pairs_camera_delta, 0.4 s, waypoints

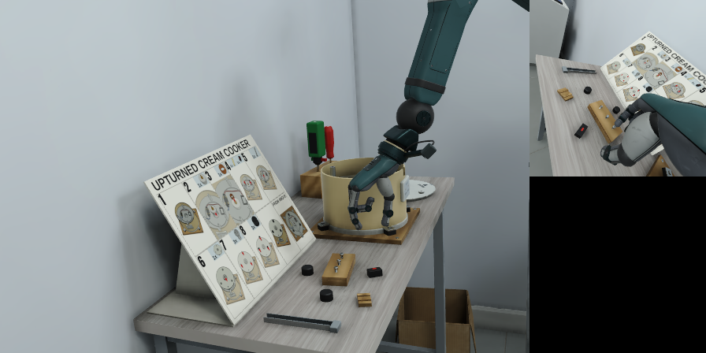R 223 95 1158, 11 98 16, -99 12 -8, 25, tips 15 19 124, 15 75 125, 7 43 74. Base. Camera 499, -10 -96 -25

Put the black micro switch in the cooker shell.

position x=+5 y=+60 z=-33 rotation rx=+0.2 ry=-6.3 rz=-1.1 grip=+1 thumb thumb_x=+0 thumb_y=+0 thumb_z=+0 index index_x=+0 index_y=+0 index_z=+0 middle middle_x=+0 middle_y=+0 middle_z=+0 | base forward=+0 left=+0 turn_left=+0.0
